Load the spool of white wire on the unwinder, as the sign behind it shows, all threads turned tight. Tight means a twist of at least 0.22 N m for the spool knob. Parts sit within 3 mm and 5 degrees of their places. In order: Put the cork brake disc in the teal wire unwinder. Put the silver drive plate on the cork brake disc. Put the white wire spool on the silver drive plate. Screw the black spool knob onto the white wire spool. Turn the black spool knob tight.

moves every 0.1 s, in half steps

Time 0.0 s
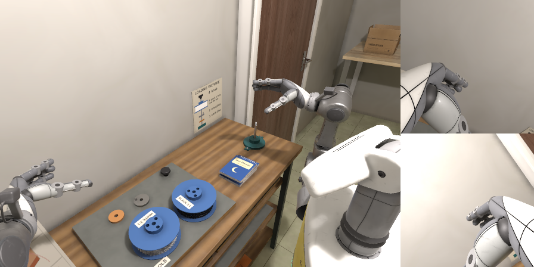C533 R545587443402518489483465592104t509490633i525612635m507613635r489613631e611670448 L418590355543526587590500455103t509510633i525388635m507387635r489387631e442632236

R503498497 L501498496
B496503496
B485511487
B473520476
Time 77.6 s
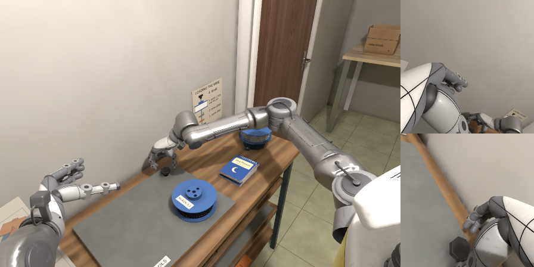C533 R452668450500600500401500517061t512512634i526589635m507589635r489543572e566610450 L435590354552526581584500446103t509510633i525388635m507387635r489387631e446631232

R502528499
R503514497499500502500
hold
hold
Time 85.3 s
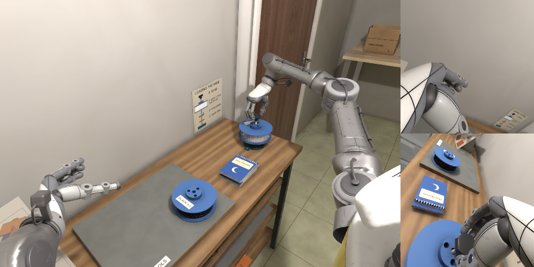C533 R557643510500600500411500454036t514523634i526574635m506576635r489546560e613592446 L435590354552526581584500446103t509510633i525388635m507387635r489387631e446631232

R501508496t499518496
R501508496t499518496
R501506498t499518496
R501506498t499518496
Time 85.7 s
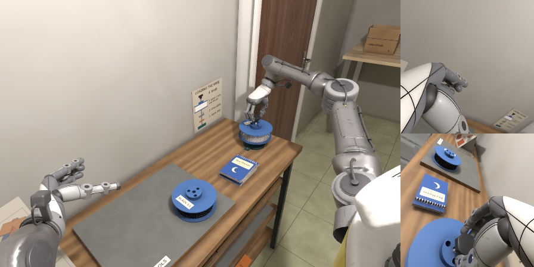C533 R557645510500600500411500454036t514523634i526574635m506576635r489546560e613593446 L435590354552526581584500446103t509510633i525388635m507387635r489387631e446631232

R501506496t499518496
R501496496t499520495i499492498m500490496
Rt499522494i499491498m500489496
R501498498t499522494
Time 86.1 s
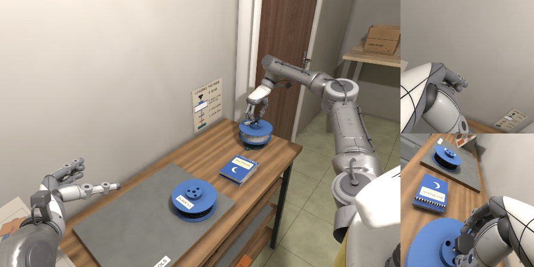C533 R557645510500600500411500454036t514523634i526574635m507576635r489546560e612593446 L435590354552526581584500446103t509510633i525388635m507387635r489387631e446631232

Rt499521495
Rt499521495
Rt499521495
Rt499521495
R501498496t499521495
R501500496t499521495
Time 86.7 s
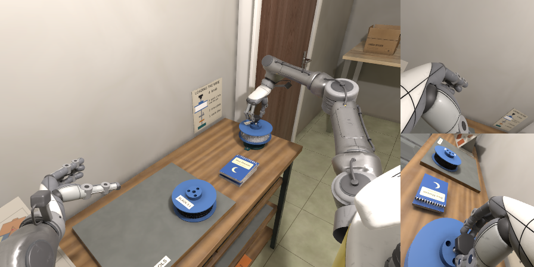C533 R557645510500600500411500454036t514523634i526574635m507576635r489546560e613593446 L435590354552526581584500446103t509510633i525388635m507387635r489387631e446631232

R503502497t499521495
Rt499523494i498490498m500488496
Rt499525494i498489498m500487496
Rt499525493
Rt499525493i499489497
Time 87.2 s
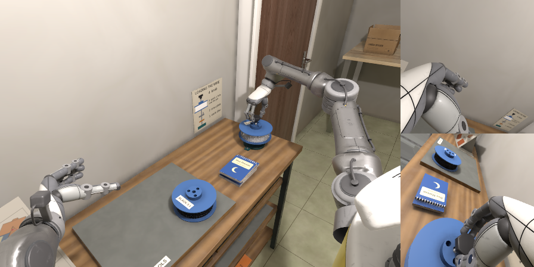C533 R557645510500600500411500454036t514523634i526574635m507576635r489546560e613593446 L435590354552526581584500446103t509510633i525388635m507387635r489387631e446631232

R502498499t499525494
R503498497t499525494
R502498494t499524494
R500496494t499523494i498490497m500488496
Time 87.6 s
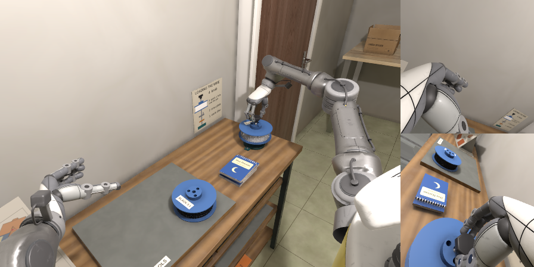C533 R557645510500600500411500454036t514523634i526574635m507576635r489546560e613593446 L435590354552526581584500446103t509510633i525388635m507387635r489387631e446631232

R499498496t499524494
R499500496t498517496i499493498m500491497
Rt498517496m499491497
R501502498t498520495m499490497
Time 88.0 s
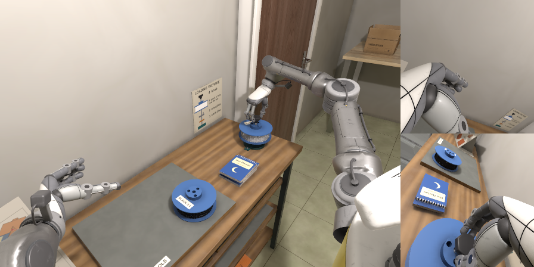C533 R557646510500600500411500454036t514522634i526574635m507576635r489546560e613593446 L435590354552526581584500446103t509510633i525388635m507387635r489387631e446631232

R499502498t499523494i498491498m499489496
R499502496t499525494i498490498m500487496
Rt499526494
R501500496t499526493
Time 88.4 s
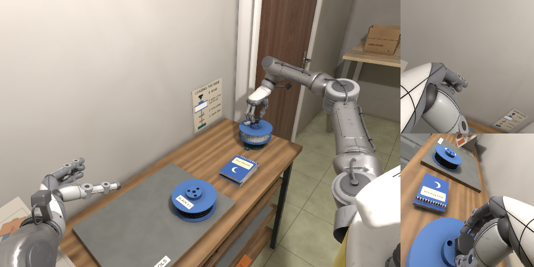C533 R557646510500600500411500454036t514523634i526573635m507576635r489546560e613593446 L435590354552526581584500446103t509510633i525388635m507387635r489387631e446631232

R501500496501500498500t499526493
Rt499525494m499488496
R501500496t498518496i499494498m499491497
R501502496t498518496
